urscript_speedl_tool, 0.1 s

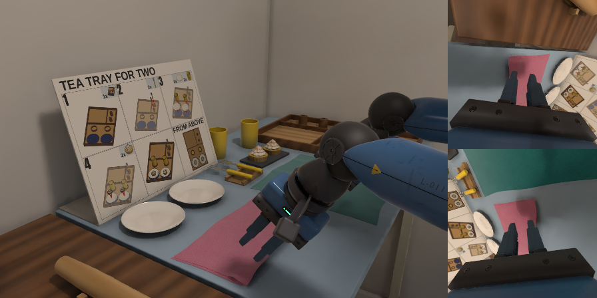R 184 347 723, -47 82 33, 66 57 -49, 22. L 52 346 530, -47 82 32, -67 -57 47, 22. Base. Camera 411, 0 33 94, 100 0 0

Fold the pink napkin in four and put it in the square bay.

speedl(in_tool([-0.099, -0.054, -0.008, -0.42, 0.09, 1.08]), a=5) # right
rq_move(87) # right
speedl(in_tool([-0.001, 0.046, -0.111, 0.00, 0.00, 0.00]), a=5) # left
rq_move(195) # left
set_base([0.000, 0.000, 0.00])
